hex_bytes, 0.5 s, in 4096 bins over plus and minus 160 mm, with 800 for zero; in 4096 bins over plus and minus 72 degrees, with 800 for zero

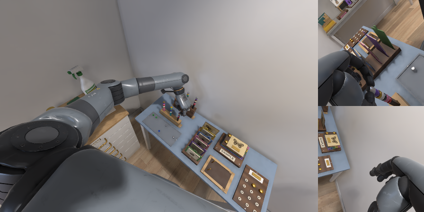R 708 197 -139, 1 96 -28, 13 28 95, 96, tips 17 -13 122, 29 106 123, 6 107 125, -18 107 121. L 140 602 405, 1 100 1, -57 0 82, 1, tips 16 -34 107, 25 -56 108, 6 -45 63, -13 -42 57. Base. Head 22 53. Camera 1558, 0 80 60, 100 0 0

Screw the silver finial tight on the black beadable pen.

8008008008008008000008008008008008008008008008008008008008018058007FB7FD807FFF80682F81E8007DC8258008008007FE7EF7FC800800800800800
